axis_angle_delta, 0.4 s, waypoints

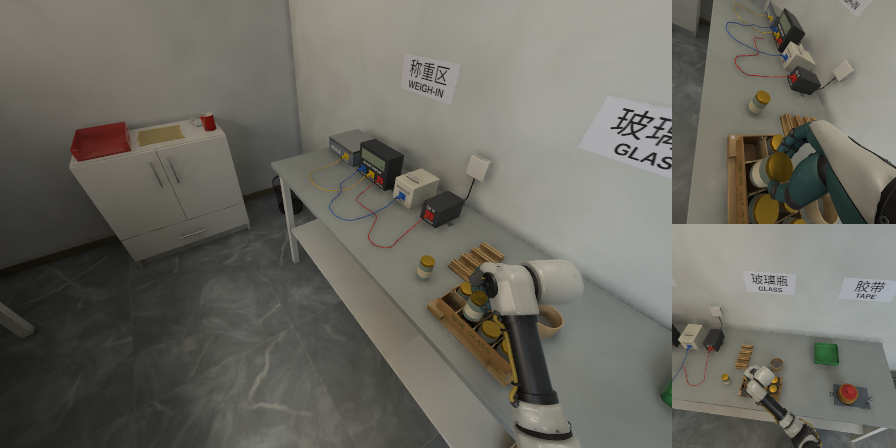R 504 -318 139, 0 -1 -100, 100 -3 0, 37, tips 15 19 124, 24 72 125, 7 71 125, -10 43 56, -22 42 51. Base. Camera 88 2 705, 76 6 -65, 7 -100 0

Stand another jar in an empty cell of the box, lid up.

position: 0.0 0.0 -2.4; rotation: 0.42 0.02 -0.91 1.0; gripper: 2.3; thumb: 0.1 1.8 -0.4; index: 0.0 -0.8 -0.2; middle: 0.0 -0.8 -0.2; ring: 0.0 0.0 0.0; little: 0.1 -0.1 0.1
base: 0.0 -0.1 0.0
